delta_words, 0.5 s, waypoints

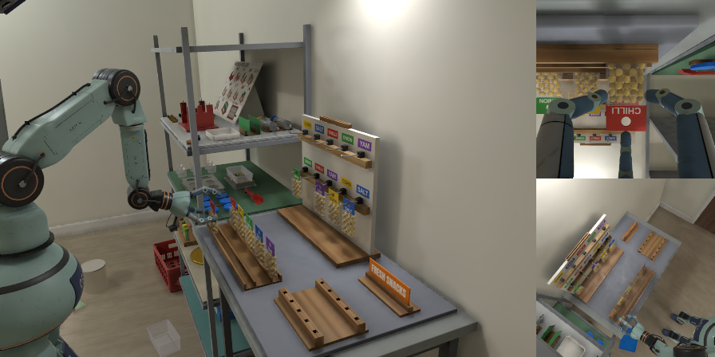R -215 540 1302, 86 38 33, -13 -46 88, 74, tips 0 -37 147, 33 20 147, -51 30 147. Base. Camera 636, -1 31 95, 100 4 0

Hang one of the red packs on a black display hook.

R up 50 tipaway 0 close 14t500505499i495494499m500500500 B500500500
